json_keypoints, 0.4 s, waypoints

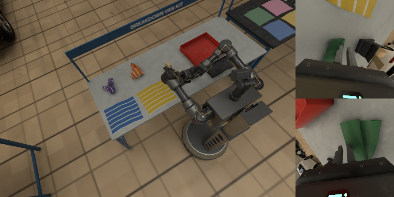R 560 -59 37, 60 -1 -80, -80 4 -60, 13. L 556 111 38, 59 0 -80, 80 3 59, 13. Base. Camera -134 696 1407, 43 -15 -89, -48 -87 -9
{"right": {"points": [488.0, -57.3, 133.2, 572.8, -59.2, 46.8, 546.3, -58.0, 27.1]}, "left": {"points": [484.3, 111.2, 134.2, 568.9, 111.2, 47.5, 542.2, 110.2, 27.9]}, "base": [0.0, 0.0, 0.000]}

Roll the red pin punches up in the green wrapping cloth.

{"right": {"points": [507.4, -57.8, 165.7, 578.9, -58.9, 68.0, 549.9, -57.5, 52.3]}, "left": {"points": [504.5, 111.5, 167.1, 575.5, 111.3, 68.9, 546.2, 110.2, 53.3]}}
